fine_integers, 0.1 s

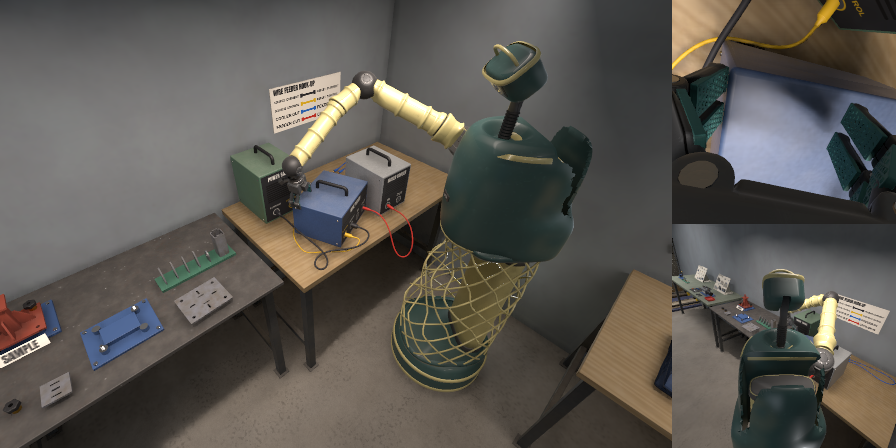R 813 -196 209, -10 -33 -94, -43 -84 34, 98. Base. Camera 695 1093 1124, -3 -77 -64, -100 3 1
81259,-19616,20854,27148,-6461,-334,9819,0,0,0

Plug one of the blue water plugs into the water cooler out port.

80987,-22155,21020,26754,-6610,-436,8990,4,-1,-3
